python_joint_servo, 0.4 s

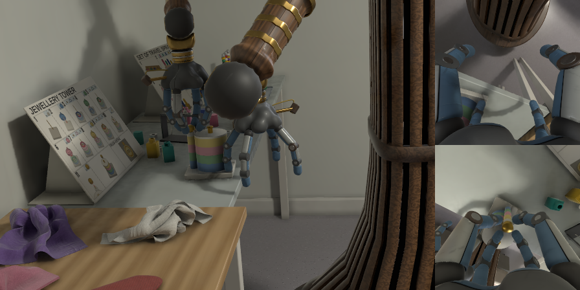R joints 17 93 -118 117 79 -64 -154, 489 32 145, 0 0 -100, -26 -97 0, 36, tips 0 -28 179, 28 0 179, 0 28 179, -28 0 179. L joints 57 56 -133 138 39 -93 73, 290 110 38, -3 1 -100, -94 35 3, 180, tips 0 100 179, 100 0 179, 0 -100 179, -100 0 179. Torso joints 415. Base. Camera 173 1620 566, 14 -95 -29, -99 -12 -9
right.servo_j([0.303, 1.618, -2.053, 2.042, 1.378, -1.119, -2.682])
right.gripper.move(0.036)
right.move_thumb(0.000, -0.028, 0.179)
right.move_index(0.028, 0.000, 0.179)
right.move_middle(0.000, 0.028, 0.179)
right.move_ring(-0.028, 0.000, 0.179)
left.servo_j([0.991, 0.974, -2.323, 2.408, 0.680, -1.619, 1.281])
left.gripper.move(0.180)
left.move_thumb(0.000, 0.100, 0.179)
left.move_index(0.100, 0.000, 0.179)
left.move_middle(0.000, -0.100, 0.179)
left.move_ring(-0.100, 0.000, 0.179)
torso.move(0.415)
base.move(0.000, 0.000, 0.000)

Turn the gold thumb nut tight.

right.servo_j([0.311, 1.600, -2.040, 2.038, 1.370, -1.139, -2.395])
right.gripper.move(0.014)
right.move_thumb(0.000, -0.016, 0.179)
right.move_index(0.016, 0.000, 0.179)
right.move_middle(0.000, 0.015, 0.179)
right.move_ring(-0.017, 0.000, 0.179)
left.servo_j([0.983, 0.968, -2.302, 2.385, 0.725, -1.630, 1.268])
left.gripper.move(0.182)
left.move_thumb(0.000, 0.099, 0.179)
left.move_index(0.100, 0.000, 0.178)
left.move_middle(-0.001, -0.101, 0.179)
left.move_ring(-0.100, 0.000, 0.178)
torso.move(0.413)
